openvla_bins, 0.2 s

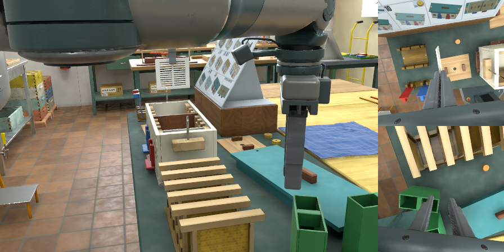R 167 79 574, 3 96 29, 22 -29 93, 35. L -62 -242 1313, 3 95 31, 20 29 -94, 2. Base. Camera 393, -3 -96 -29

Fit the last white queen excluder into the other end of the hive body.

128 128 128 128 128 128 71 127 123 90 128 128 128 0 128 128 128
